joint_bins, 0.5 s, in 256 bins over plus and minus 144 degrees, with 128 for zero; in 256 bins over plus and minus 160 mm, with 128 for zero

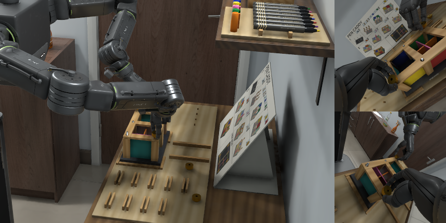R joints 82 32 -95 73 124 -68 -80, 535 -88 121, 0 2 -100, -34 94 2, 17, tips 13 24 104, 20 55 105, 5 52 104, -9 35 47, -18 35 43. L joints 96 38 -117 130 40 -74 106, 442 93 121, -1 -1 -100, -100 0 1, 18, tips 13 -24 104, 20 -55 105, 4 -54 105, -8 -35 47, -18 -35 43. Torso joints 787. Base. Camera 726 -1442 868, -11 89 -44, 99 14 4

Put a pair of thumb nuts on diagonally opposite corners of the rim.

134 136 119 146 114 152 170 8 127 126 129 128 129 129 128 129 127 128 128 128 128 128 128 136 134 119 125 133 160 90 10 128 127 128 128 129 128 128 128 128 127 127 127 128 128 128 126 128 128 128
